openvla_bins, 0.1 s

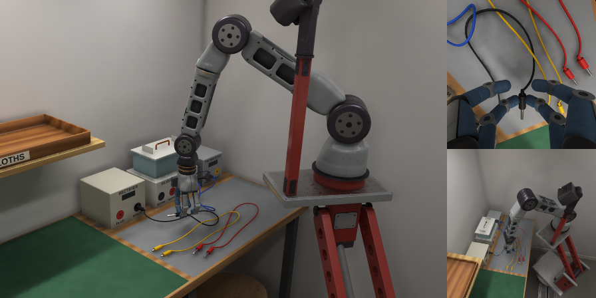R -130 215 1630, -6 94 35, 40 34 -85, 30, tips 18 -23 131, 18 23 131, -18 13 146, -18 -11 145. Base. Camera 861, 5 -93 -35

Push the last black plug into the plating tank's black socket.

131 121 134 126 149 136 60 128 128 128 128 128 128 128 128 128 128 128 128 128 128 128
